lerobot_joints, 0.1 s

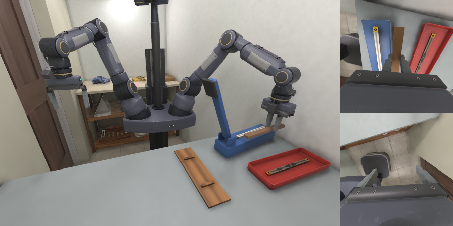R joints 18 -4 -2 102 -20 76 -16, 330 -394 216, 0 0 -100, 0 -100 0, 110. L joints 21 28 -6 77 -17 66 -96, 480 457 111, 0 0 -100, 97 25 0, 22. Torso joints 447. Base. Camera 990 -87 445, -90 15 -41, 17 99 -1
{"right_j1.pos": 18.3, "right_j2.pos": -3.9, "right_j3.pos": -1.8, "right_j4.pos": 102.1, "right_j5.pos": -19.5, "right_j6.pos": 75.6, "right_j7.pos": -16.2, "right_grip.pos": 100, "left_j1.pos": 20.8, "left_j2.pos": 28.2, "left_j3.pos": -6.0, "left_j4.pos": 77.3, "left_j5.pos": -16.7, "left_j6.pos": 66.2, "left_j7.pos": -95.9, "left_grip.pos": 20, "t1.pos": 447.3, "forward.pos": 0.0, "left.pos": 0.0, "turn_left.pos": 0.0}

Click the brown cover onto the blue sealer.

{"right_j1.pos": 18.3, "right_j2.pos": -3.9, "right_j3.pos": -1.7, "right_j4.pos": 102.1, "right_j5.pos": -19.5, "right_j6.pos": 75.6, "right_j7.pos": -16.2, "right_grip.pos": 100, "left_j1.pos": 21.2, "left_j2.pos": 22.5, "left_j3.pos": -6.6, "left_j4.pos": 86.1, "left_j5.pos": -16.7, "left_j6.pos": 63.3, "left_j7.pos": -94.3, "left_grip.pos": 0, "t1.pos": 447.2, "forward.pos": 0.1, "left.pos": -0.1, "turn_left.pos": 0.0}
